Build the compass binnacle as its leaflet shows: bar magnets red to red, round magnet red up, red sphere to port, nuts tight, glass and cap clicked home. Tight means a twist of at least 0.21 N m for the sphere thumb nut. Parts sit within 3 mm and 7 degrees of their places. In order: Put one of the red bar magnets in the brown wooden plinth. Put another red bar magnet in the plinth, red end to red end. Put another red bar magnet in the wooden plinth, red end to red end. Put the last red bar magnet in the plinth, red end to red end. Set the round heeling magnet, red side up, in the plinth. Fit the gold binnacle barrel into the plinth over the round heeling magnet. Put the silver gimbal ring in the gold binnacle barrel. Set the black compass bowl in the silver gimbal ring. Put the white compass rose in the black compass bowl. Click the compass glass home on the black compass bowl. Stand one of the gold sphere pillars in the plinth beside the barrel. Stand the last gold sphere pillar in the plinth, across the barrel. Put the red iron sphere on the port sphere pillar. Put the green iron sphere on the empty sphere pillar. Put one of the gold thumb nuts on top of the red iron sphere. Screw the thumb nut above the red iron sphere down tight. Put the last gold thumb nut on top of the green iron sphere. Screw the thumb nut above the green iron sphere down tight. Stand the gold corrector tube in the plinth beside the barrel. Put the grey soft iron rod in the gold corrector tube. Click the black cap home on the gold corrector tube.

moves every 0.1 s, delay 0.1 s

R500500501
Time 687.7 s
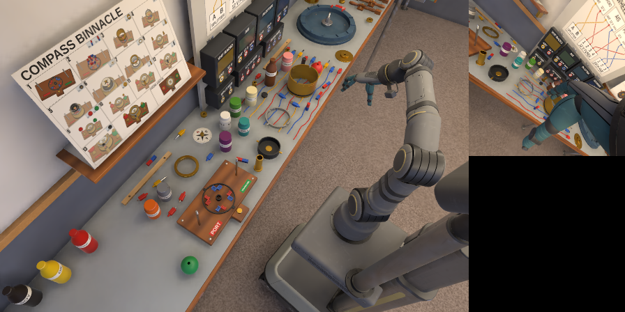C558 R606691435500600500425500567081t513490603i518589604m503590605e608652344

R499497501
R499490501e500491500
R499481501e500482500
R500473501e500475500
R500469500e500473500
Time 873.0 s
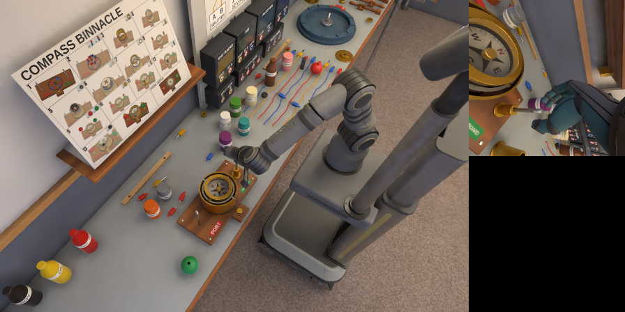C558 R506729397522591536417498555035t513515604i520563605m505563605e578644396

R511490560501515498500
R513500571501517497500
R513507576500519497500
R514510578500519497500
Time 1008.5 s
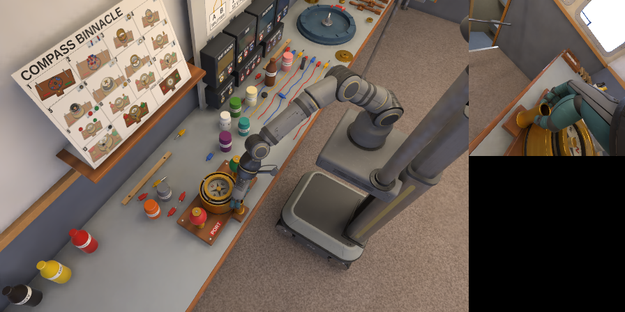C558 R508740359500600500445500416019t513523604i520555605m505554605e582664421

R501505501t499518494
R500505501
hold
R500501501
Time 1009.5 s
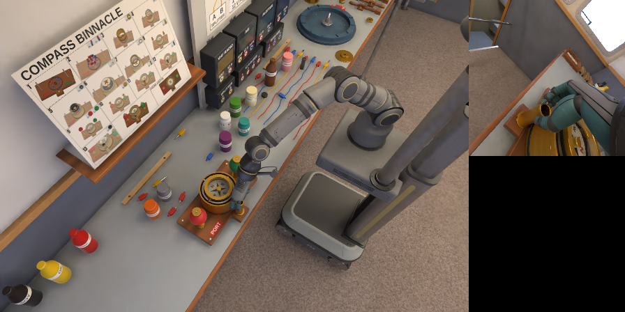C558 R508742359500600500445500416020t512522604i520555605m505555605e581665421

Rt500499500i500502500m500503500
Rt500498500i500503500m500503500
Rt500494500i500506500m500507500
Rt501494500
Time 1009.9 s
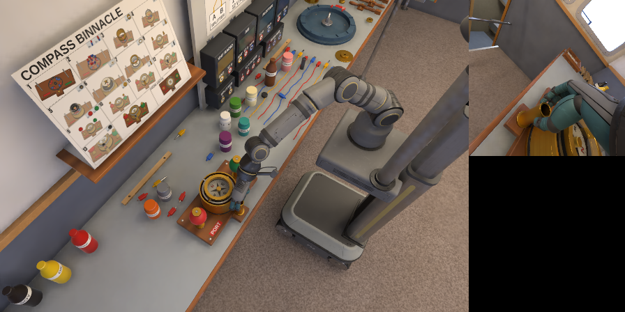C558 R508743359500600500445500416025t512520604i520558605m505558606e581665421

Rt501496500
Rt501499500
hold
Rm501500500
R500494501
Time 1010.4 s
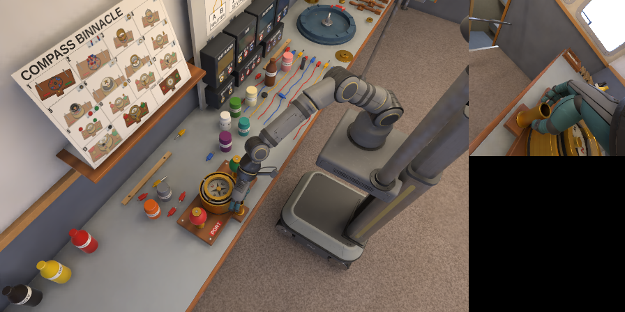C558 R508743359500600500445500416035t513515604i520563605m505564606e581665421

R500485501
R502477505
R505473511499501500500
R511474523497502499500
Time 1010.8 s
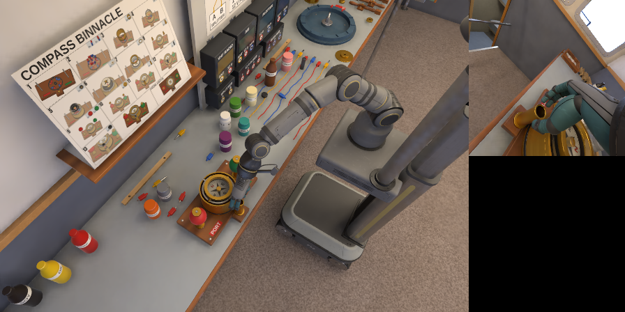C558 R509738360500600500445500416035t513515604i520563605m506564605e582663421

R517479538495503498500
R523487553494504496500e524474536
R528494565493504495500e527475542
R532499572492505495500e530478544
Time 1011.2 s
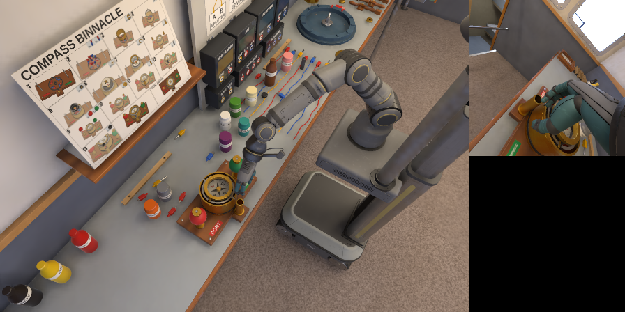C558 R514732372502600494442496418035t513515604i520563605m506564605e588656430

R534503576491505495500e532482544
R535505577491505495500
R535505578491506494500
R535505578492507494500
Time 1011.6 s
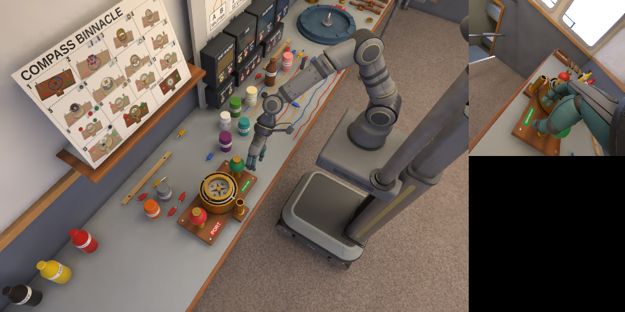C558 R524733395506599485437492422035t513515604i520563605m506564605e598649444

R535505578493508495500
R535505577496510495500
R534504577498511494500
R534504577500513494500
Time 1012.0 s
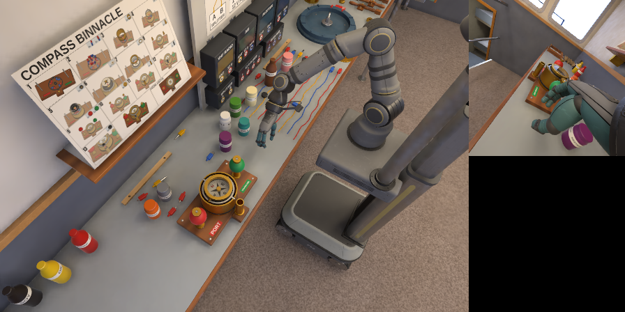C558 R535734420509597477430490430035t513515604i520563605m506564605e609646451

R533503577502515493500
R533503578504517492500
R532503578505518492500
R532503578505518491500
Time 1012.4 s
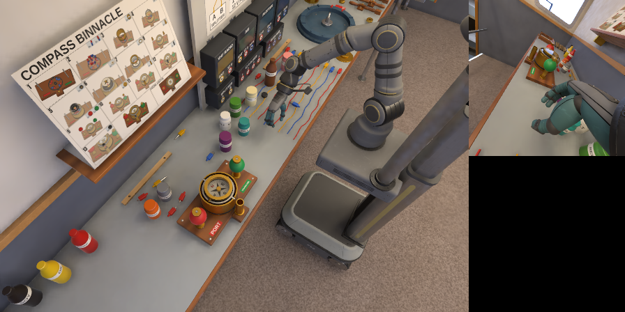C558 R546736445513597478418497442035t513515604i520563605m506564605e616643452

R532503578505518491500
R532503578505518491500
R532503578505518491500
R532503578505519492500
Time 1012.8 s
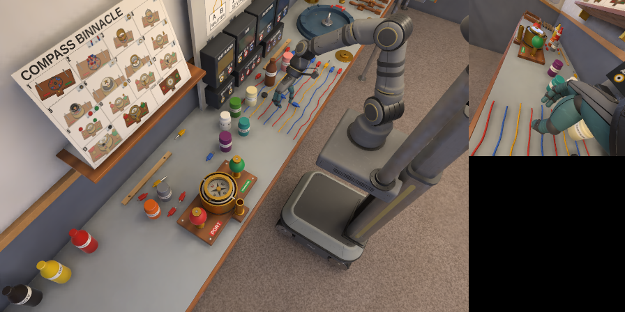C558 R556737470517596480409508460035t513515604i520563605m506564605e620643454

R532503578505519494500
R533503578505519496500
R533503578505519498500
R533503578507519501500
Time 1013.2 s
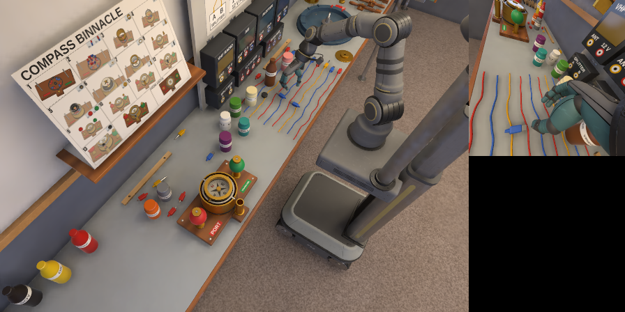C558 R566738495519596480403515481035t513515604i520563605m506564605e621645460

R532503577508520504500
R532503577510520506500
R532503576511520507500
R531503573511519507500
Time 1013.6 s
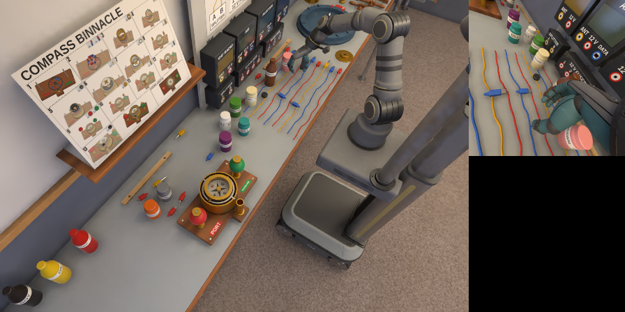C558 R576739520511598485401511504035t513515604i520563605m506564605e624649468

R529503569511518506500
R525503560510516505500
R520502551509513504500
R515502537507510503500
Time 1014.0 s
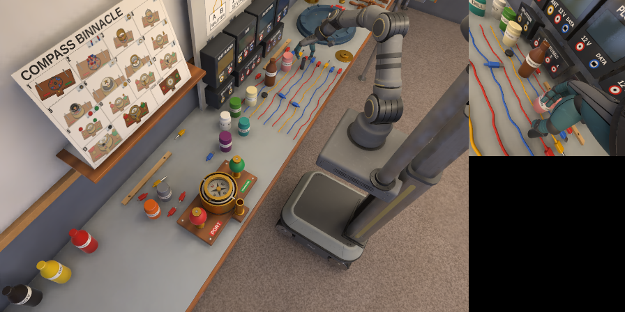C558 R585740542502600495403503524035t513515604i520563605m506564605e628654475

R508501522
hold
hold
R500499501501500500500
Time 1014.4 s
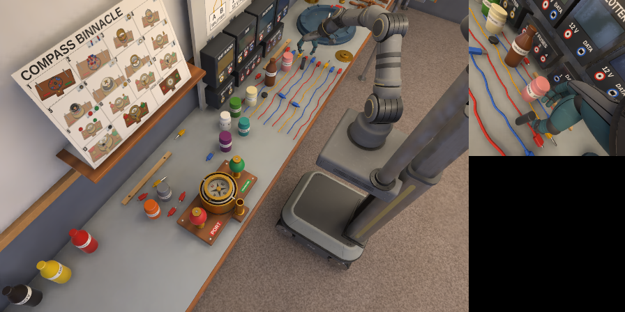C558 R588740550500600499405500530035t513515604i520563605m506564605e630657478

hold
hold
R498506500m500499500
R498512500t500506499i500498500m500497499
R498519500t500502500i500499500m500498500
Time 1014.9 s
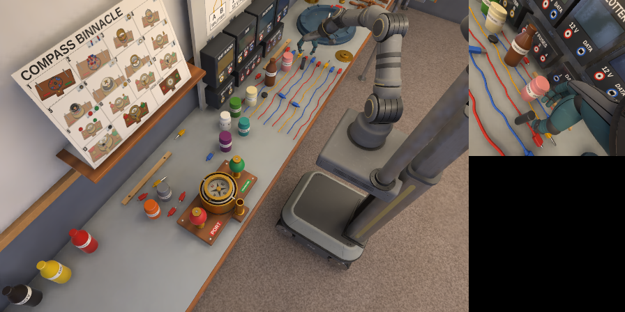C558 R587741550500600500405500530035t513515604i520563605m506563605e630657478

R499522501t500507499i500497499m500497499
R499521500t500499500i500499500m499500500
R500518500i500500501m500501500
R500511500i500501501
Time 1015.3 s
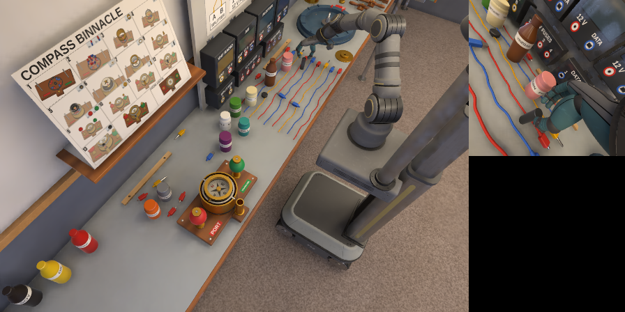C558 R587748550500600500405500530028t513520604i520561605m505561605e630659481

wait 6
R499500500
hold
hold
Rt500504500i500493499m500495500
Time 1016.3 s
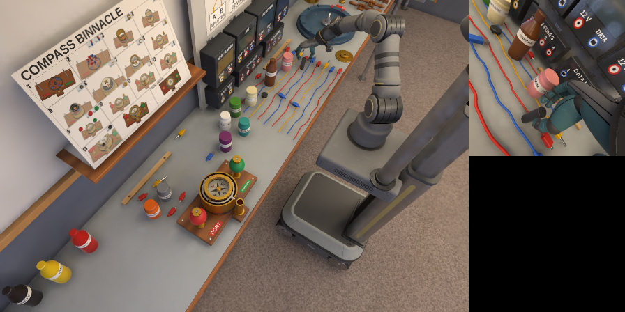C558 R587750550500600500405500530032t513517604i520561606m506562605e630660482

hold
hold
Rt500503500i500496500m500495500
Rt500503500i500496500m500495500
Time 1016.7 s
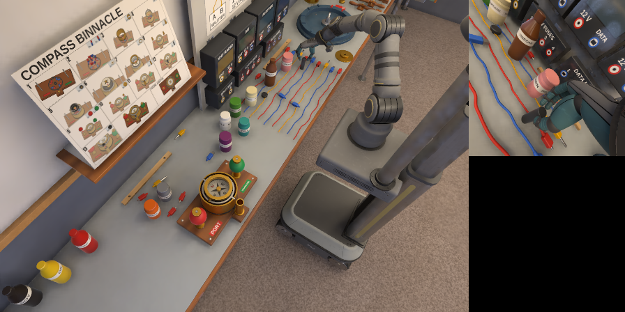C558 R587750550500600500405500530022t513521604i520555605m506557605e630660482

Rm500495500
Rt500503500i500496500m500495500
Rt500503500i500496500m500495500
Rt500499500i500496500m500495500
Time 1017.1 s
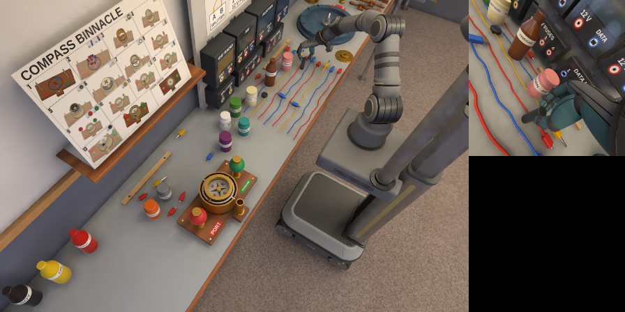C558 R587750550500600500405500530015t513523604i520551605m506551605e630660482

Rt500503499i500499499m500499499
Rt501511497i499497498m499496497
Rt502519495i498495498m499494497
R499495497500499500500t502519494i498493498m499492497
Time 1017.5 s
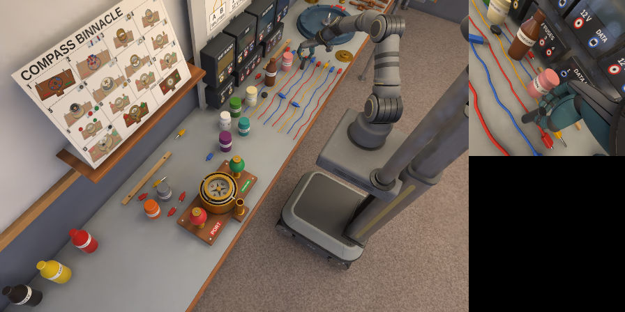C558 R587750550500600500405500530013t513524604i520550605m505550605e630660482

R497485493499498499500i498492497
R491479483498494498500i499489497m500490496
R483479469495489497500t501516494i499489496
R475483454493483495500
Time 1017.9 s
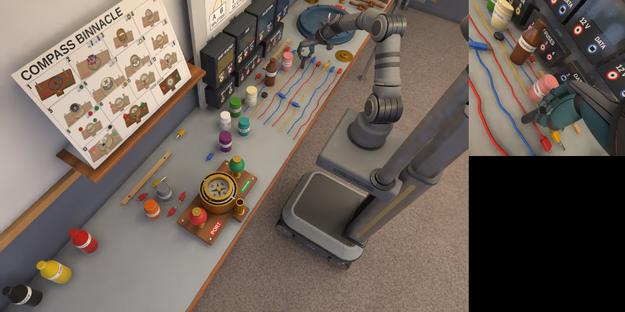C558 R586746547501600499404501527011t513526604i520550605m505550605e629658480

R470487442491479493500
R466490435491476492500t501518494i498492497
R464492431491475491500
R464493429491475491500
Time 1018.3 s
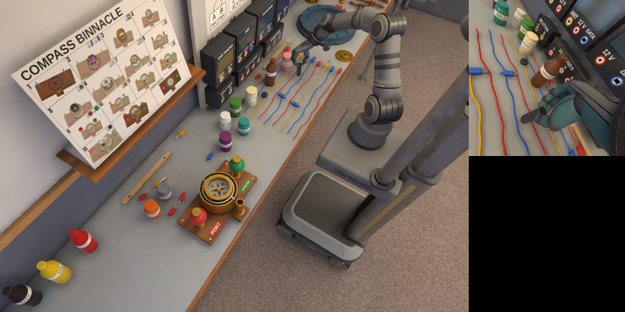C558 R576742528510599492401510504011t513525604i521549605m506550605e625653474

R464493428491477491500
R465492427492479492500
R467491427493481493500
R468490427493483495500
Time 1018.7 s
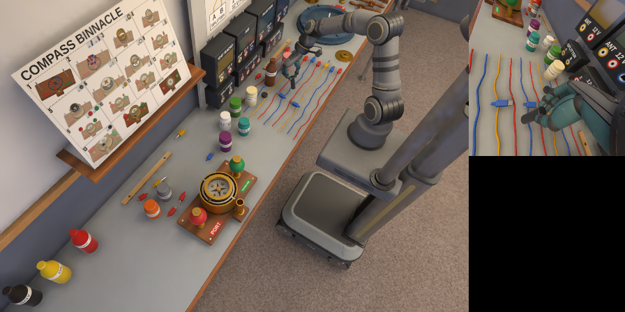C558 R565739505522597487404519477011t513525604i521549605m506550605e620650467

R470490427493485496500
R470489427493487497500
R472489427493489497500
R472488426493490497500
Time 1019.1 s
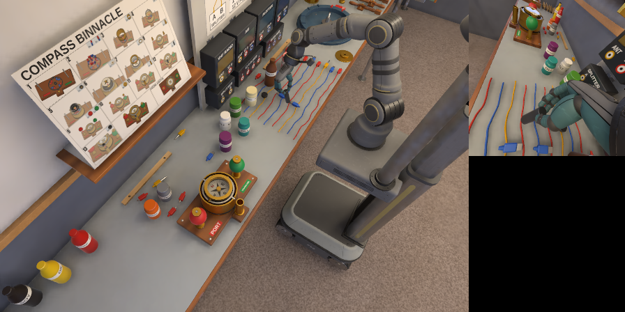C558 R556736481529594484411521460011t513525604i521549605m506550605e616647460

R473488426493490498500
R472488426493490498500
R473488427494491498500
R472488427494491498500
